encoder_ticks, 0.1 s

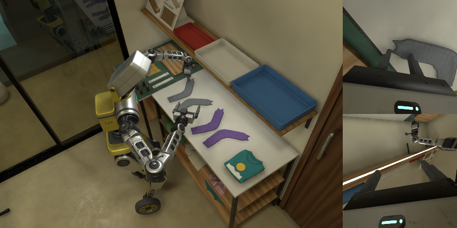R joints 110 74 -118 136 -136 0 -137, 399 -85 1093, 48 86 -17, -88 48 0, 110. L joints 75 51 -98 48 -84 69 -26, 516 472 790, 0 0 -100, -39 -92 0, 45. Torso joints 400. Base. Camera 217 -1180 2331, 4 65 -76, 98 -19 -11
3301,2891,706,3599,506,2048,493,110,2903,2624,933,2598,1093,2834,1757,45,400,0,0,2048

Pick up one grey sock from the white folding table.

3301,2891,706,3599,506,2048,493,110,2896,2619,934,2590,1094,2827,1754,45,400,0,0,2048
